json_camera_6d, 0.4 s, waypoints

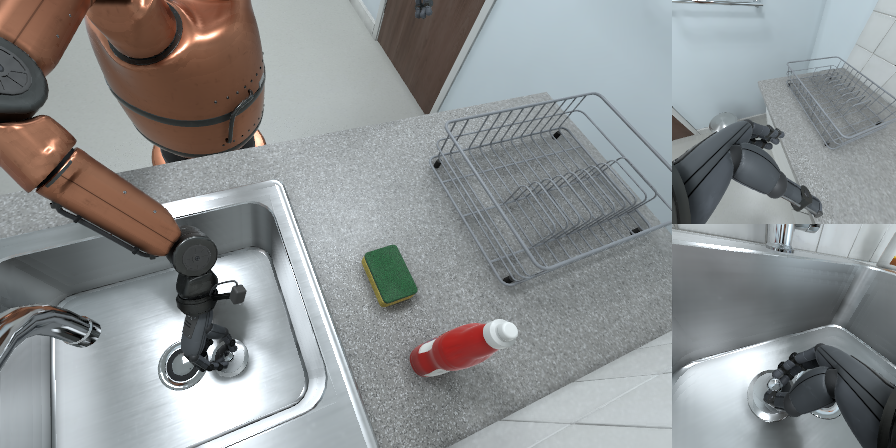R -201 240 624, 42 61 67, -55 76 -35, 16, tips 13 24 105, 20 53 105, 6 52 106, -8 35 51. L 133 -402 618, -9 97 21, -81 5 -58, 81, tips 13 10 103, 18 -89 104, 3 -89 105, -11 -90 102. Camera 738, 14 -47 -87
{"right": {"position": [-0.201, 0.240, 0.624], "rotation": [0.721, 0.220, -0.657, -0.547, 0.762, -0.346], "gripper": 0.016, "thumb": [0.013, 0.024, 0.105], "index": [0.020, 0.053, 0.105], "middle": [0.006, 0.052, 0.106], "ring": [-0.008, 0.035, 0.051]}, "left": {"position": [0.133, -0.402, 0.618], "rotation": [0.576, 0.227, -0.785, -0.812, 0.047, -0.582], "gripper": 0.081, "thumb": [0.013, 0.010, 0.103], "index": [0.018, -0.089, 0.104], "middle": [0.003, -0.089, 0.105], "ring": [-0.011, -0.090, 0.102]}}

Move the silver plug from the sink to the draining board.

{"right": {"position": [-0.199, 0.231, 0.605], "rotation": [0.721, 0.220, -0.657, -0.547, 0.762, -0.346], "gripper": 0.000, "thumb": [0.013, 0.029, 0.104], "index": [0.019, 0.051, 0.105], "middle": [0.005, 0.048, 0.104], "ring": [-0.008, 0.035, 0.050]}, "left": {"position": [0.132, -0.402, 0.618], "rotation": [0.576, 0.226, -0.786, -0.812, 0.047, -0.582], "gripper": 0.081, "thumb": [0.013, 0.010, 0.103], "index": [0.018, -0.089, 0.104], "middle": [0.003, -0.089, 0.105], "ring": [-0.011, -0.090, 0.102]}}
